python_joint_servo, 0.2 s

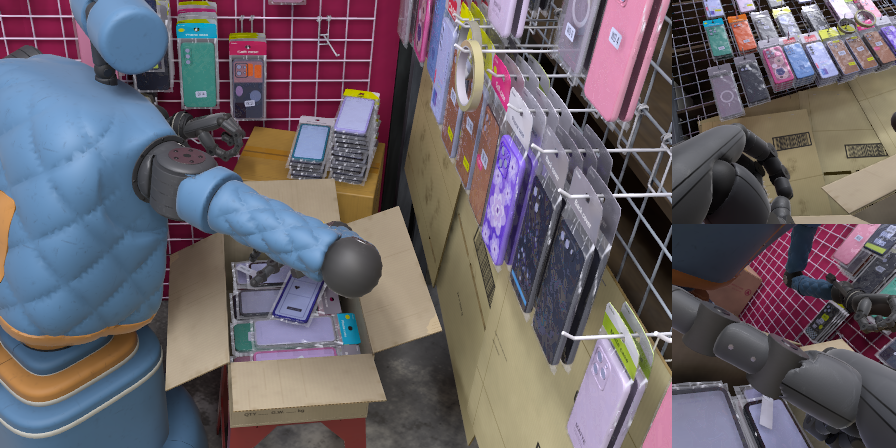R joints 100 81 -117 127 -53 33 96, 388 -227 593, 0 26 -97, 0 97 26, 44, tips 125 10 37, 28 100 125, 6 41 65, -13 37 59. L joints 36 40 -42 129 60 -18 -2, 498 6 729, 23 -79 -57, -46 43 -78, 0, tips 17 -39 107, 24 -50 109, 6 -44 71, -13 -40 63. Torso joints 94. Camera -500 -1155 1684, 61 52 -60, 68 -73 6
right.servo_j([1.749, 1.419, -2.033, 2.213, -0.933, 0.577, 1.682])
right.gripper.move(0.044)
right.move_thumb(0.125, 0.010, 0.037)
right.move_index(0.028, 0.100, 0.125)
right.move_middle(0.006, 0.041, 0.065)
right.move_ring(-0.013, 0.037, 0.059)
left.servo_j([0.629, 0.700, -0.724, 2.259, 1.046, -0.310, -0.034])
left.gripper.move(0.000)
left.move_thumb(0.017, -0.039, 0.107)
left.move_index(0.024, -0.050, 0.109)
left.move_middle(0.006, -0.044, 0.071)
left.move_ring(-0.013, -0.040, 0.063)
torso.move(0.094)

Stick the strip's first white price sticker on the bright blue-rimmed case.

right.servo_j([1.671, 1.376, -2.033, 2.157, -0.865, 0.524, 1.567])
left.move_thumb(0.017, -0.040, 0.107)
left.move_index(0.024, -0.049, 0.108)
left.move_middle(0.006, -0.044, 0.070)
